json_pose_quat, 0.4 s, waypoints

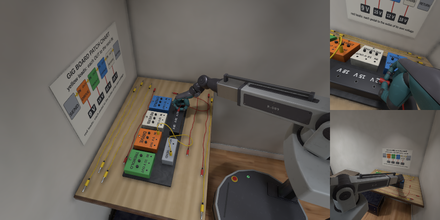R 662 -168 74, 2 39 -92, 100 -5 0, 0, tips 19 39 103, 20 58 104, 7 33 70, -7 28 64, -17 31 57. Base. Camera 468 597 902, 24 -65 -72, -94 -34 -1
{"arm": {"position": [0.662, -0.168, 0.074], "rotation": [0.136, -0.709, -0.677, -0.145], "gripper": 0.000, "thumb": [0.019, 0.039, 0.103], "index": [0.020, 0.058, 0.104], "middle": [0.007, 0.033, 0.070], "ring": [-0.007, 0.028, 0.064], "little": [-0.017, 0.031, 0.057]}, "base": [0.000, 0.000, 0.000]}

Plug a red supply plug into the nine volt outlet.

{"arm": {"position": [0.662, -0.167, 0.072], "rotation": [0.139, -0.708, -0.676, -0.147], "thumb": [0.020, 0.045, 0.099], "index": [0.020, 0.054, 0.102], "ring": [-0.008, 0.029, 0.062], "little": [-0.016, 0.031, 0.057]}}
